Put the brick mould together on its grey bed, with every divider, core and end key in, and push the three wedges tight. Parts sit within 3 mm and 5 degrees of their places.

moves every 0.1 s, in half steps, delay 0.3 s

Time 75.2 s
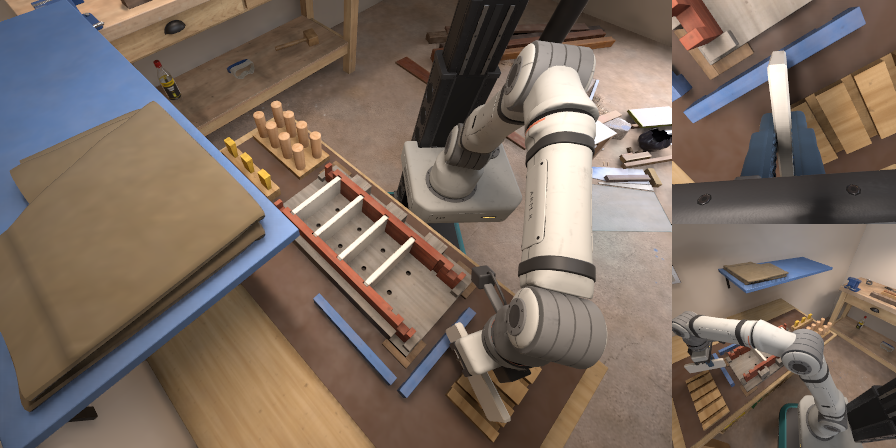C561 R557642270499600500596501528011e582576360

R487488548501540497500
R486488546502540499500
R486490546500540500500
R487492548500542500500
R487492548500542500500
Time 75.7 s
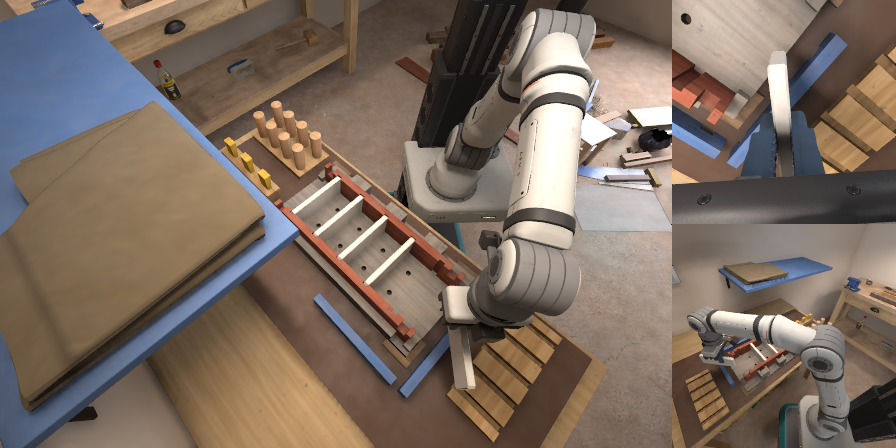C561 R554639281500600499600500495011e583571370

R486492546500540500500
R486494546500540500500
R486496546500540500500
R489500542502536499500
R490500537502532499500
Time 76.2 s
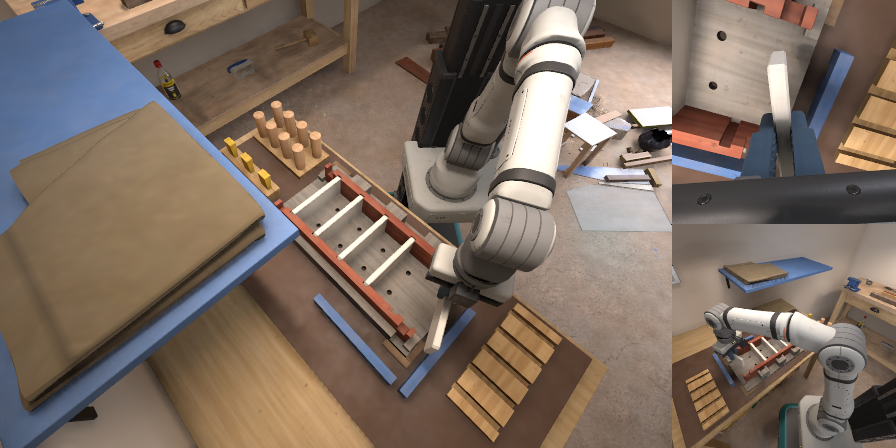C561 R550637294500600500590500456011e584567380

R492504529500526500500
R493508523500518500500
R497508514500512500500
hold
R498500501
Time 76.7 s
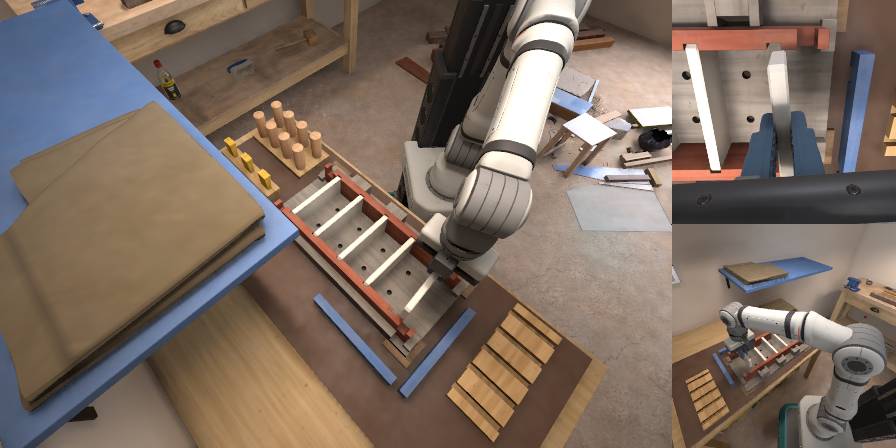C561 R547637304500600500573500431011e586565388

hold
hold
R500502500
R500506500
R500516500
R500528500
